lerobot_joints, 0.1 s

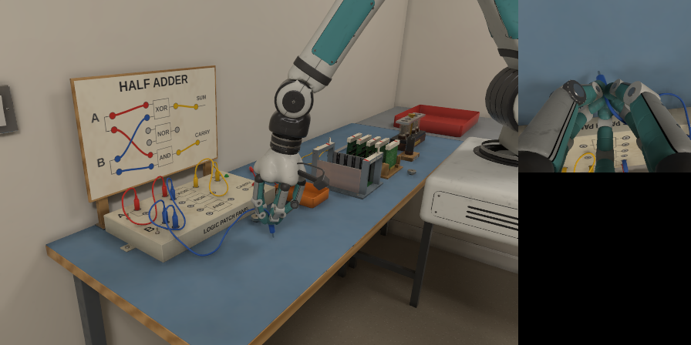R joints -30 22 127 0 23 -1, 450 226 68, 13 7 -99, 84 52 15, 9, tips 0 -11 148, 9 -1 146, 7 11 149, -8 12 149, -8 0 145. Torso joints 714. Base. Camera 28 830 440, 56 -75 -35, -80 -61 1
{"j1.pos": -30.0, "j2.pos": 22.0, "j3.pos": 126.7, "j4.pos": 0.0, "j5.pos": 22.6, "j6.pos": -1.3, "grip.pos": 6, "thumb_x.pos": 0.0, "thumb_y.pos": -11.1, "thumb_z.pos": 148.3, "index_x.pos": 8.9, "index_y.pos": -1.0, "index_z.pos": 146.3, "middle_x.pos": 6.6, "middle_y.pos": 11.3, "middle_z.pos": 148.9, "ring_x.pos": -7.6, "ring_y.pos": 11.7, "ring_z.pos": 148.6, "little_x.pos": -7.9, "little_y.pos": -0.5, "little_z.pos": 145.3, "t1.pos": 713.6, "forward.pos": 0.0, "left.pos": 0.0, "turn_left.pos": 0.0}

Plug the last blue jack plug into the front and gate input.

{"j1.pos": -30.1, "j2.pos": 22.0, "j3.pos": 126.7, "j4.pos": 0.0, "j5.pos": 22.6, "j6.pos": -1.3, "grip.pos": 0, "thumb_x.pos": 0.0, "thumb_y.pos": 2.1, "thumb_z.pos": 142.3, "index_x.pos": -3.5, "index_y.pos": -0.3, "index_z.pos": 139.3, "middle_x.pos": 4.3, "middle_y.pos": 6.6, "middle_z.pos": 146.8, "ring_x.pos": -5.5, "ring_y.pos": 7.0, "ring_z.pos": 146.4, "little_x.pos": 3.9, "little_y.pos": 0.8, "little_z.pos": 138.4, "t1.pos": 713.6, "forward.pos": 0.0, "left.pos": 0.1, "turn_left.pos": 0.0}
